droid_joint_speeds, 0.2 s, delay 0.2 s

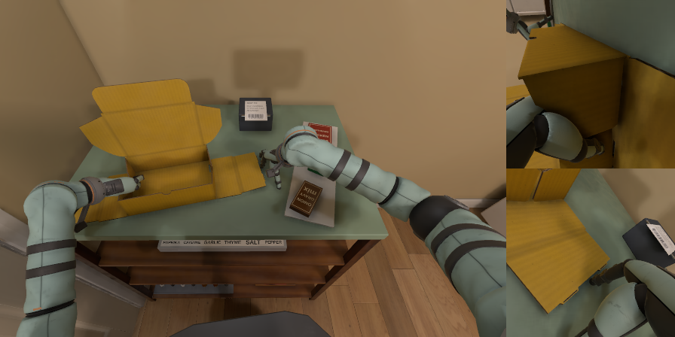R joints 48 38 -45 96 64 -84 60, 532 -123 13, -9 1 -100, 94 32 -8, 81, tips 13 -11 103, 18 86 105, 4 120 92. L joints 18 15 14 100 75 -83 -78, 543 276 24, 74 11 -66, -15 99 0, 0, tips 10 -34 105, 18 -46 106, 3 -45 105. Torso joints 272. Base. Camera 119 -13 536, 64 -9 -76, -12 -99 1

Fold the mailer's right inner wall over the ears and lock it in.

[-0.09, 0.01, 0.15, -0.12, 0.28, 0.32, -0.21, 0.00, 0.000, 0.000, 0.000, -0.008, -0.008, 0.000, 0.000, 0.000, 0.000, 0.00, 0.00, 0.00, 0.00, 0.01, 0.00, 0.00, 1.00, 0.000, 0.000, 0.000, 0.000, 0.000, 0.000, 0.000, 0.000, 0.000, 0.000, 0.000, 0.000, 0.00]
